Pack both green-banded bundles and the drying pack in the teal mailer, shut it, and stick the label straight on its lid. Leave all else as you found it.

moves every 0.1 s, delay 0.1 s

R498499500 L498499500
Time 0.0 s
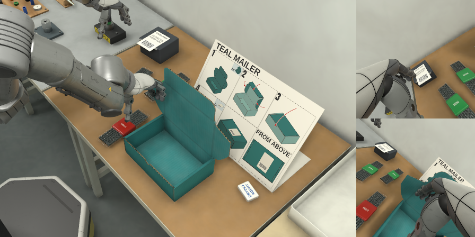C548 R474711453500600500566500575104t509490633i525612635m507613635r489613631e429599379 L446706542500600500434500425104t509510633i525388635m506387635r489387631e363649580

L493499505500502500500
L484499512500506500500
L475499521500511499500
R498498500 L467499528500515499500
L463499532500516500500
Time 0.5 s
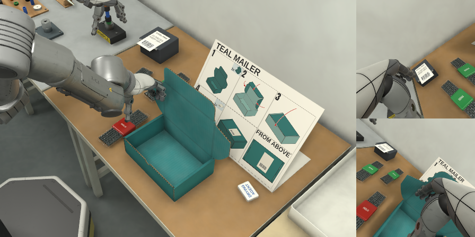C548 R474711454500600500566500575104t509490633i525612635m507613635r489613631e429599380 L437706551501600501424501435104t509510633i525388635m506387635r489387631e349650589

L462499533499517500500
L463499531499516500500
L465499529500515500500
L471499524500513500500
L479500518499509500500
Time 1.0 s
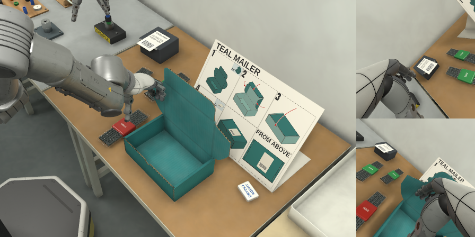C548 R474710454500600500566500575104t509490633i525612635m507613635r489613631e429599379 L419705566501600501409501460104t509510633i525388635m506387635r489387631e319654599

L488500511499505501500
hold
L499499500500500500500
hold
hold
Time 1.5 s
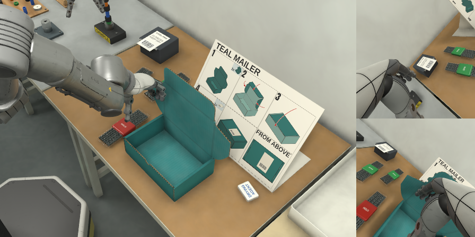C548 R474711454500600500566500575104t509490633i525612635m507613635r489613631e429599379 L416706569501600500407501464104t509510633i525388635m506387635r489387631e314654600

R498496500 L498497500
R499490500e502491502 L498491500e501493500
R499485499e504485501 L499485500e501487500
R499485499e505485501 L499485499e501486500
R498491499e503492502 L499491499
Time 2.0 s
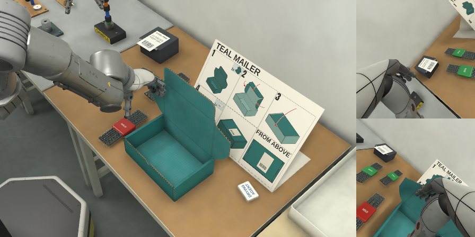C548 R474706454500600500566500575104t509490633i525612635m507613635r489613631e429594379 L416701569501600500407501464104t509510633i525388635m506387635r489387631e314650600

hold
R499499500 L499499500
hold
hold
hold
B498496495
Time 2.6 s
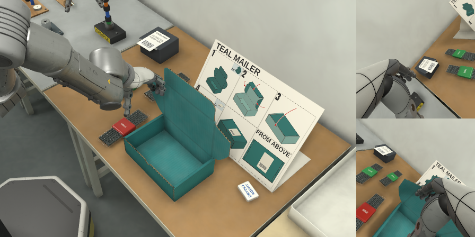C548 R474705454500600500566500575104t509490633i525612635m507613635r489613631e429593379 L416700569501600500407501464104t509510633i525388635m506387635r489387631e315649600

B492486485
B485473472
B479462460
B473454450
B470449444
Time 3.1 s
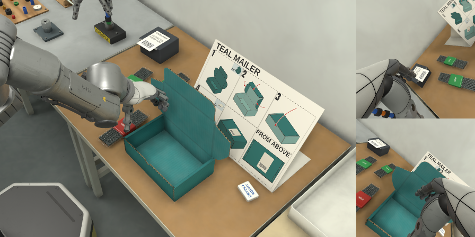C548 R479705427500600500573500568104t509490633i525612635m507613635r489613631e425594352 L432700547501600499404501473104t509510633i525388635m506387635r489387631e338649585

B469447442
B470449444
B473455449
B478463458
B484473470
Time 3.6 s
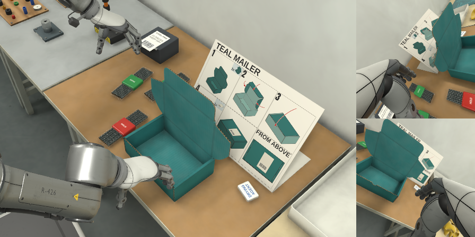C548 R479705368500600501585500553104t509490633i525612635m507613635r489613631e413593309 L457700495500600500400500492104t509510633i525388635m506387635r489387631e371649554

B492485484
hold
hold
hold
L498498497
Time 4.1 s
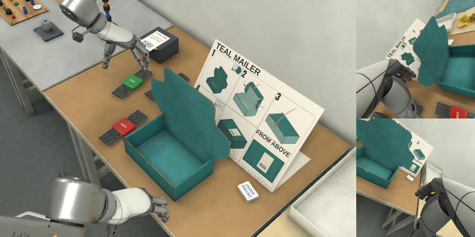C548 R478705358500600500587500549104t509490633i525612635m507613635r489613631e410593303 L461700486500600499400500496104t509510633i525388635m506387635r489387631e375649549

hold
hold
hold
hold
hold
